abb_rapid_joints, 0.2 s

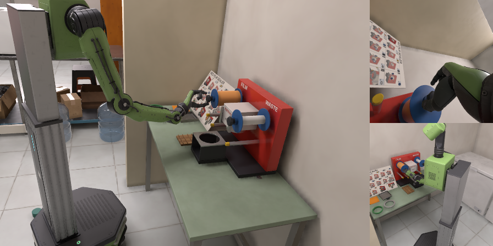R joints 8 17 64 42 -35, 620 -311 259, 92 -40 0, 30 67 68, 29, tips 17 16 125, 15 78 126, 6 43 74, -10 40 66. Torso joints 821. Base. Camera -342 -1272 775, 59 68 -44, 78 -62 8
MoveAbsJ [8.4,16.8,64.2,42.3,-35.1], vmax, fine, tool0;
g_MoveTo 29.1;
Set_thumb [17.3,16.5,124.5];
Set_index [15.1,77.9,125.6];
Set_middle [6.5,43.2,74.1];
Set_ring [-9.9,40.3,66.2];
Set_torso [821.5];
Set_base [0.0,0.0,0.0];

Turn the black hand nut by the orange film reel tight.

MoveAbsJ [9.2,18.0,58.9,46.7,-34.0], vmax, fine, tool0;
g_MoveTo 22.5;
Set_thumb [19.3,22.5,123.5];
Set_index [15.1,78.1,125.6];
Set_middle [6.5,43.2,74.2];
Set_ring [-9.9,40.3,66.3];
Set_base [0.1,0.0,0.1];
